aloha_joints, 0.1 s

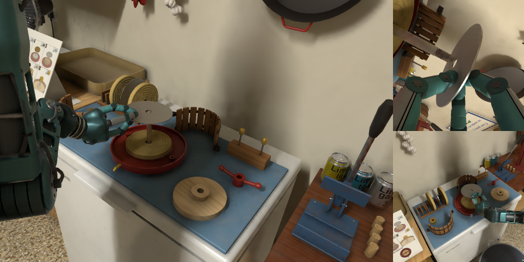R joints -41 -20 113 -47 -74 71, 427 26 173, 91 -41 0, 0 0 100, 0, tips 0 -9 153, 5 3 151, -5 3 151. Torso joints 811. Base. Camera -188 -418 611, 78 30 -54, 41 -91 8
[-0.723, -0.345, 1.975, -0.812, -1.286, 1.241, 0.00, 0.000, -0.009, 0.153, 0.005, 0.003, 0.151, -0.005, 0.003, 0.151, 0.811, 0.000, 0.000, 0.000]

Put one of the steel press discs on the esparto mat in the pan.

[-0.703, -0.336, 1.925, -0.771, -1.258, 1.243, 0.30, 0.000, 0.025, 0.127, -0.029, -0.017, 0.116, 0.029, -0.017, 0.116, 0.811, 0.000, 0.000, 0.000]
